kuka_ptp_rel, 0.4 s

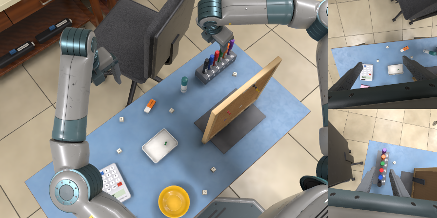R joints 109 45 -104 94 -91 103 -43, 638 -383 199, 0 -34 -94, -100 1 0, 45. L joints 97 11 -66 60 83 -116 49, 720 82 298, 0 0 -100, 0 -100 0, 128. Torso joints 617. Camera 262 218 1164, 30 -26 -92, -67 -74 -1

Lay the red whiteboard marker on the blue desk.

R: PTP_REL {A1 -4.37, A2 0.37, A3 -0.94, A4 0.86, A5 -3.06, A6 -3.73, A7 1.53}
R: GRIP(35.1)
L: PTP_REL {A1 -0.01, A2 0.05, A3 0.02, A4 0.10, A5 0.02, A6 -0.01, A7 0.05}
